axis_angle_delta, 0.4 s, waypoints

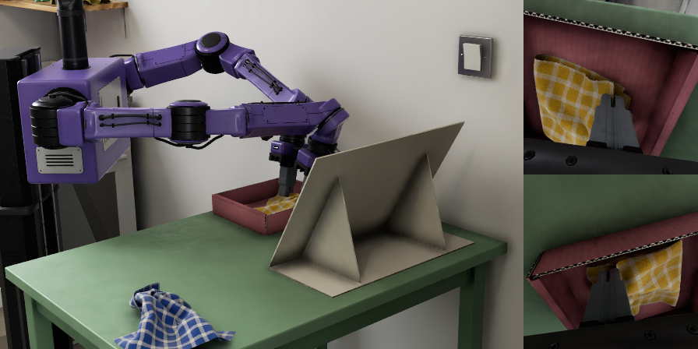R 607 -64 45, -26 7 -96, -73 -66 15, 2. L 551 5 41, -13 -19 -97, 72 66 -22, 3. Base. Camera 690 -2007 685, -9 95 -28, 100 9 -3

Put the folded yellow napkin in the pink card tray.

right position: 0.2 0.1 -1.4; rotation: 0.71 -0.70 0.00 3.9; gripper: 0.0
left position: 0.2 0.2 -1.0; rotation: 0.52 -0.85 0.02 0.9; gripper: 0.6
base: 0.0 0.0 0.0
